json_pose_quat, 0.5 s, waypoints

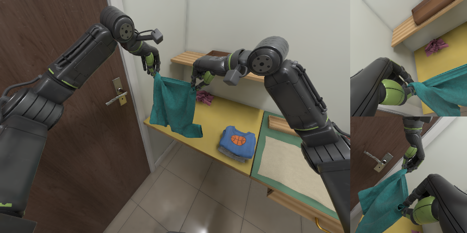R 535 -35 396, 33 28 -90, 53 73 42, 0, tips 13 37 125, 17 51 126, 6 45 63, -10 43 56, -22 42 51. L 630 129 394, 13 -5 -99, -95 29 -13, 0, tips 18 -46 123, 21 -61 125, 3 -50 126, -13 -50 122, -28 -51 110. Base. Head 4 41. Camera 108 6 621, 75 5 -66, 7 -100 0
{"right": {"position": [0.535, -0.035, 0.396], "rotation": [0.114, 0.312, 0.924, 0.191], "gripper": 0.000, "thumb": [0.013, 0.037, 0.125], "index": [0.017, 0.051, 0.126], "middle": [0.006, 0.045, 0.063], "ring": [-0.010, 0.043, 0.056], "little": [-0.022, 0.042, 0.051]}, "left": {"position": [0.630, 0.129, 0.394], "rotation": [0.037, -0.593, 0.802, -0.056], "gripper": 0.000, "thumb": [0.018, -0.046, 0.123], "index": [0.021, -0.061, 0.125], "middle": [0.003, -0.050, 0.126], "ring": [-0.013, -0.050, 0.122], "little": [-0.028, -0.051, 0.110]}, "base": [0.000, 0.000, 0.000], "head": [0.067, 0.718]}

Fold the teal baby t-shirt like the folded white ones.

{"right": {"position": [0.530, -0.033, 0.373], "rotation": [0.115, 0.313, 0.923, 0.190], "thumb": [0.017, 0.057, 0.117], "index": [0.020, 0.031, 0.117], "little": [-0.021, 0.041, 0.051]}, "left": {"position": [0.625, 0.132, 0.371], "rotation": [0.033, -0.594, 0.803, -0.048], "thumb": [0.017, -0.059, 0.117], "index": [0.020, -0.054, 0.122], "middle": [0.004, -0.043, 0.123], "little": [-0.028, -0.052, 0.110]}, "head": [0.069, 0.711]}
